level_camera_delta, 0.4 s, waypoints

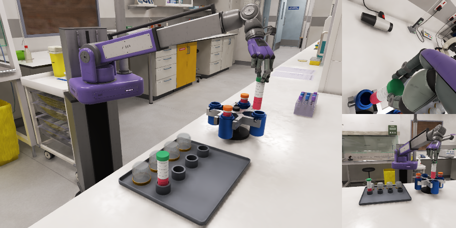R 320 206 855, 0 100 0, 15 0 -99, 27, tips 15 25 122, 24 65 123, 6 68 123, -8 28 65, -17 31 57. Base. Camera 454, 0 37 93, 100 0 0

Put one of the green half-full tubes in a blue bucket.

R512510510500500500486t501512497i499493498m500495498r500500499l500500501 B500500500
